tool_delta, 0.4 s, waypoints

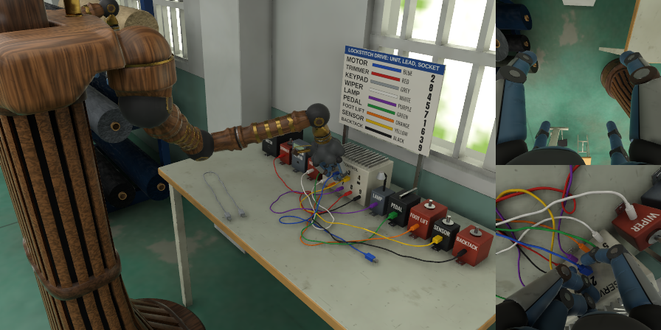R 302 757 1387, 28 94 20, 75 -34 56, 0, tips 0 32 125, 20 0 169, -1 -29 69, -18 0 168. L -582 478 1860, 0 100 0, 99 0 -14, 195, tips 0 110 179, 110 0 179, 0 -110 179, -110 0 179. Base. Camera 1640, -1 45 89, 100 2 0

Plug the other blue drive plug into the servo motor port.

R492489469500499503500t500500499i508501505m501503490r492500505 L500500500 B500500500
